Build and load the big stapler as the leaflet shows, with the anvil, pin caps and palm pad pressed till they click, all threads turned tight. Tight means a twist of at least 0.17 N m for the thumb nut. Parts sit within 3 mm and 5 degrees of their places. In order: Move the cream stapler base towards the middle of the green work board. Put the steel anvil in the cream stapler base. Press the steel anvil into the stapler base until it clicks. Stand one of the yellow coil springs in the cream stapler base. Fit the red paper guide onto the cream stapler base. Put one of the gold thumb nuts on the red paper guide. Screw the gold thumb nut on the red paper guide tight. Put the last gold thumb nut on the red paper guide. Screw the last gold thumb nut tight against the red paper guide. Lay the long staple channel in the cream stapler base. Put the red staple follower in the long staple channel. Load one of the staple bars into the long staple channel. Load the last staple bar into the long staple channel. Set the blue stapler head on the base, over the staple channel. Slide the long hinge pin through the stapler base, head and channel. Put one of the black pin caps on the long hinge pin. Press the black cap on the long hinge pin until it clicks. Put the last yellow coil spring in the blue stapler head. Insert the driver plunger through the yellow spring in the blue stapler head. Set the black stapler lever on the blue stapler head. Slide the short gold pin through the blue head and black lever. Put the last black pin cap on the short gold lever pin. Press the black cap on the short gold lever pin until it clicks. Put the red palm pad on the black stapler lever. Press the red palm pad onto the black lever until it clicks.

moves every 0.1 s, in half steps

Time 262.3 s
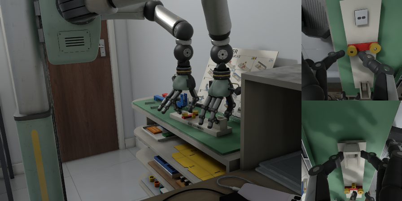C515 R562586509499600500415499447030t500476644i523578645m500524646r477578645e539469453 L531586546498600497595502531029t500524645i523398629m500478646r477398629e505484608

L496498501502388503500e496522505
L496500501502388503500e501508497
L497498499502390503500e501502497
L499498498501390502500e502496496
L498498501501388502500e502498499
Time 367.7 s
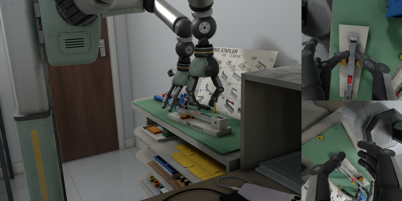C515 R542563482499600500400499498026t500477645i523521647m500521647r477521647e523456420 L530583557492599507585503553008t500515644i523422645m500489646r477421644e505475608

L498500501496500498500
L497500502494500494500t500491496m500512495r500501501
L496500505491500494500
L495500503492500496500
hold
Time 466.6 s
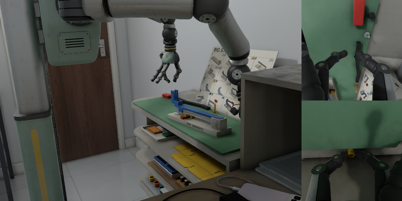C515 R588599480525593471584494554018t500481645i523602629m500517647r477600631e539488450 L525572636499600500590501543018t500519645i523401633m500483646r477405635e462467657

Rt500504500m500495500
Rt500504500m500494500
Rt500501500m500497499
Rt500504498i500497503m500492496r500501499
Rt500506497i500494505m500489495r500497502
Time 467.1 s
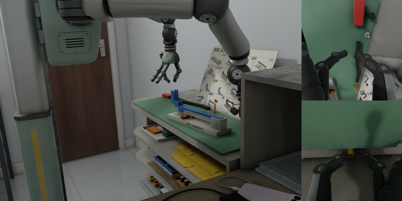C515 R588599480525593472584494554012t500483645i523602629m500513647r477600632e539488450 L525572636499600500590501543018t500519645i523401633m500483646r477405635e462467657

Rt500505498i500494505m500493497r500495504
Rt500503499i500494505m500497499
Ri500494505
Ri500495504r500502498
Rt500502499i500498501
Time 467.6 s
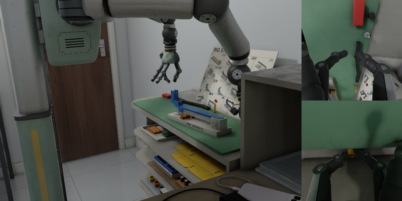C515 R588599480525593472584494554011t500484645i523593637m500513647r477592638e539488450 L525572636499600500590501543018t500519645i523401633m500483646r477405635e462467657

Ri500502499r500504497
Ri500501499
Ri500499501
hold
hold
Ri500502499
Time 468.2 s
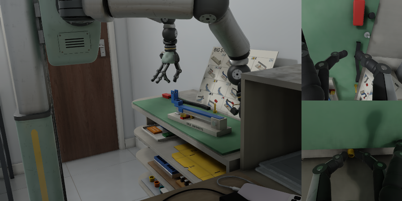C515 R588599480525593472584494554012t500483644i523594637m500513647r477595636e539488450 L525572636499600500590501543018t500519645i523401633m500483646r477405635e462467657

hold
Ri500503498
hold
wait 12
R497496499
R497494499
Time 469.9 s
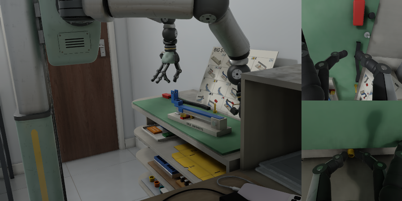C515 R588598480525593472584494554012t500483644i523596635m500513647r477595636e539487450 L525572636499600500590501543018t500519645i523401633m500483646r477405635e462467657

R499494498
R499496498
hold
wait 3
R499494498
R499490498
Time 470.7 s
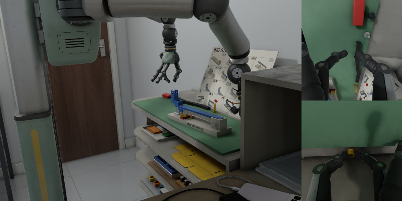C515 R588597480525593472584494554012t500483644i523596635m500513647r477595636e539487450 L525572636499600500590501543018t500519645i523401633m500483646r477405635e462467657

R497484499
R496482501e503486508
R497478502e503484508
R498478504
R497484502
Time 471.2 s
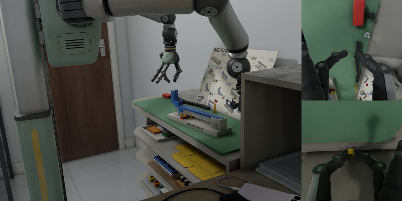C515 R588593481525593472584493554012t500483644i523596635m500513647r477595636e539483449 L525572636499600500590501543018t500519645i523401633m500483646r477405635e462467657

hold
hold
hold
hold
R499478498
R497454499
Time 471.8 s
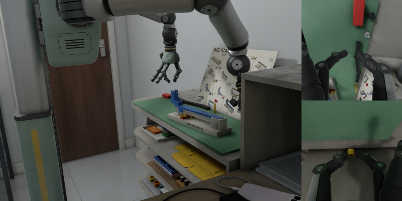C515 R588589481525593472584494554012t500483644i523596635m500513647r477595636e539482449 L525572636499600500590501543018t500519645i523401633m500483646r477405635e462467657

R493430507
R482420519e499446506
R464428543499488506500e501440523
R450448562501474512500e503458529
R448468563502460521500e501472519
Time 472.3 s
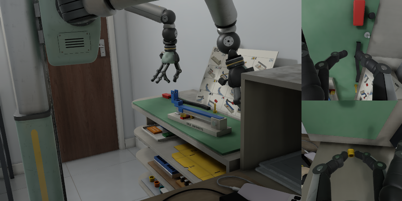C515 R579573492523594476577498564012t500483644i523596635m500513647r477595636e539470450 L525572636499600500590501543018t500519645i523401633m500483646r477405635e462467657

R456480556505446526500t500503499m500495498
R463488549509438528500t500504499r500500499
R466492542511438524500t500505499i500499501m500494498r500499500
R467494541512436521500t500505498i500497502m500493497r500499501
R466496539513434520500t500506498i500496503m500492497r500499500e497494492
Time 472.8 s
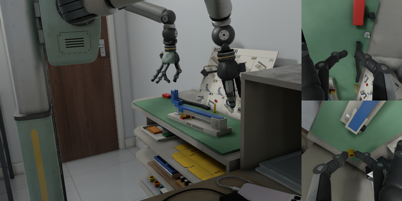C515 R569570506510599494528503596011t500484644i523594637m500513646r477591639e538466449 L525572636499600500590501543018t500519645i523401633m500483646r477405635e462467657

R468496538517434518500i500496503m500491497r500499500e498506489
R469498537517434515500i500495503
R471500536519434511500i500497502r500501499
R471500536521434510500
R470498534523434506500i500496502r500503498
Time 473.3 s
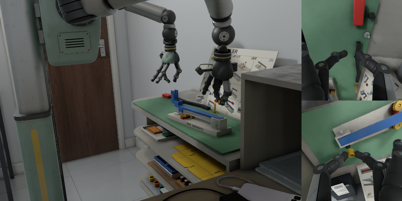C515 R561570516496599513468486594010t500484644i523589640m500512647r477585642e537468445 L525572636499600500590501543018t500519645i523401633m500483646r477405635e462467657

R471498536527432504500e498504489
R471498536527434501500
R471500536528436498500i500496502
R470500534529436497500t500505498i500496502m500493497r500504497
R470500534532438493500t500504499m500494498r500505497
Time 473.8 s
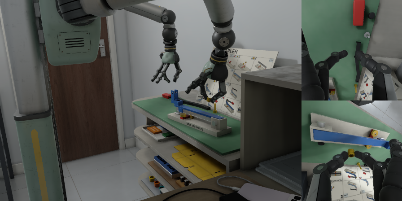C515 R554570527483593532421468552011t500484644i523582643m500512647r477585643e537470442 L525572636499600500590501543018t500519645i523401633m500483646r477405635e462467657

R469500537535440491500t500505498m500493497e499510496
R468500538536440488500t500504499m500494498r500505496
R467498541536442486500t500502499i500503498m500496499r500505496
R466500542538444485500i500506497r500505496
R463500546539446483500i500507496r500507495
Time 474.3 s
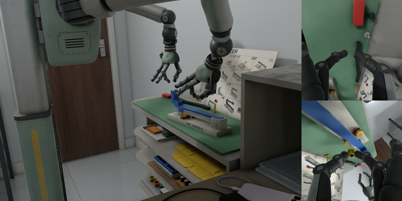C515 R545570539471582549405471492012t500484645i523585642m500513647r477588641e537473441 L525572636499600500590501543018t500519645i523401633m500483646r477405635e462467657

R461500550541448482500t500503499
R457500558542450480500i500504498r500507495
R450500562537458480500
R448500566523476487500e513516537
R448502566i500503497
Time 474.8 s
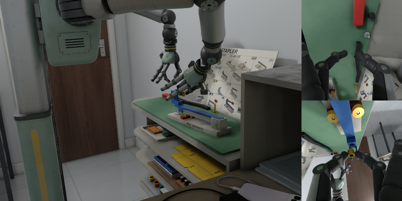C515 R532571556463571560412493453012t500484645i523591639m500513647r477594636e538479447 L525572636499600500590501543018t500519645i523401633m500483646r477405635e462467657

R463512546502498499500i500505496
R479522523i500503498
R494516506i500498501
Ri500498501
R498498497i500500499
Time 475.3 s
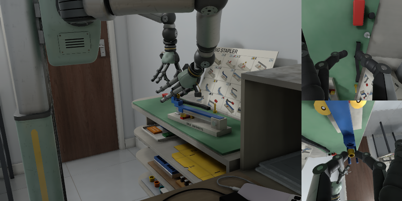C515 R529574561463571560412493453012t500484645i523592638m500513647r477594636e540482453 L525572636499600500590501543018t500519645i523401633m500483646r477405635e462467657

Ri500499500
hold
hold
R499500498
R499504498
R499508498503502501500
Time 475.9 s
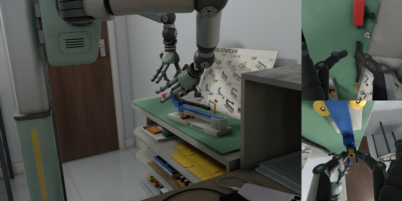C515 R528575561463571560412493453012t500484645i523591638m500513647r477594636e540483453 L525572636499600500590501543018t500519645i523401633m500483646r477405635e462467657

R499508498
R499506498
R499504498
R499504498
hold
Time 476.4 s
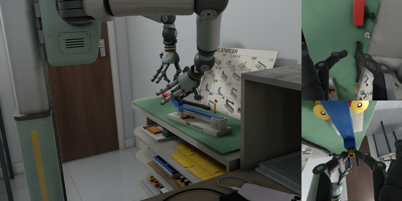C515 R529577561463570561412494454012t500484645i523591638m500513647r477594636e540485452 L525572636499600500590501543018t500519645i523401633m500483646r477405635e462467657

R497502499
R499504498
hold
R499500496
R499498496
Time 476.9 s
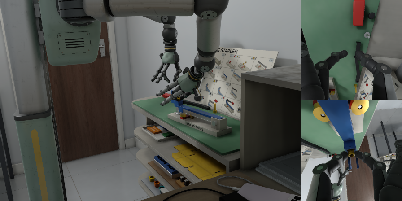C515 R529578561463570561412494454012t500484645i523591638m500513647r477594636e540485453 L525572636499600500590501543018t500519645i523401633m500483646r477405635e462467657

R499498496
R499498496496500498500
R499498498489500495500
R497496502486500493500
R494498502483498492500
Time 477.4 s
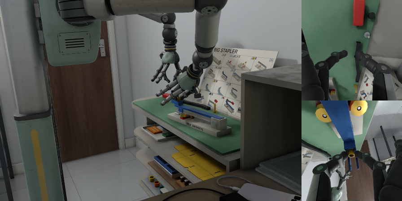C515 R529578561465575556411493454012t500484645i523591638m500513647r477594636e540482455 L525572636499600500590501543018t500519645i523401633m500483646r477405635e462467657

R496498501482498491500
R497498502483500489500
R497498502484500491500
R497498502483500492500
R497498502483500492500
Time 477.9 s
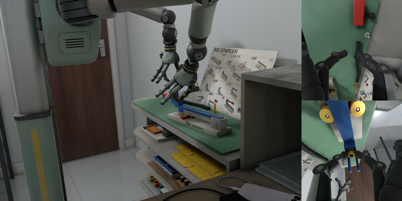C515 R528577561472586543411493455011t500484644i523591638m500513647r477594636e541476465 L525572636499600500590501543018t500519645i523401633m500483646r477405635e462467657

R497500502484500491500
R497500502486500493500e497478545
R496500501486500493500m500495498
R496500501488500493500t500504499i500499501m500494498r500501499
R497502499t500503499m500495498
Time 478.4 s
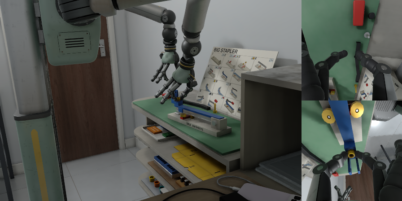C515 R528578562478593531411494456011t500484644i523590638m500513647r477594637e540470475 L525572636499600500590501543018t500519645i523401633m500483646r477405635e462467657

Rt500504499i500498502m500494498
R499504498i500497502r500501499
Rt500505498i500495503m500492497r500500499
R499498498t500506498i500495503m500491496r500499500
Rt500505498i500494503r500499500
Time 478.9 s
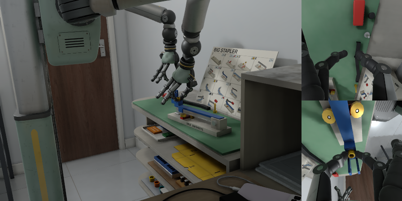C515 R528578562478593531411493455011t500484644i523586641m500513647r477589640e540470475 L525572636499600500590501543018t500519645i523401633m500483646r477405635e462467657

Ri500494503
Ri500495503r500502499
hold
Ri500497501
Rt500504499i500499500m500492497
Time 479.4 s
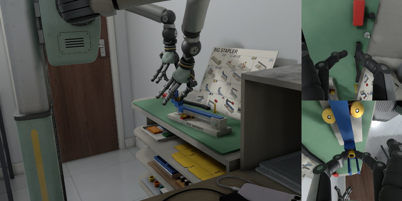C515 R528578562478593531411493455011t500484644i523579645m500513646r477588640e540470475 L525572636499600500590501543018t500519645i523401633m500483646r477405635e462467657

Rt500503499i500501499m500495498r500502499 L499498498
Rt500501499i500501500m500498499r500501500 L505496504500504500500
Rt500500499m500501500r500499501 L512494514500510500500
Rt500499500 L524506525500520500500
L532522534499532503500
